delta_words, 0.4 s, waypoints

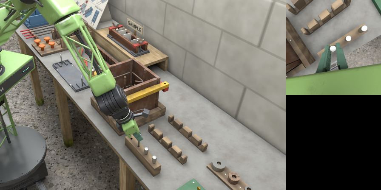R 29 851 824, 44 89 12, 28 -1 -96, 16. Base. Camera 950, 3 61 79, 100 -5 0

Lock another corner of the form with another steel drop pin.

R left 7 up 156 away 11 ccw 2 close 16 B500500500
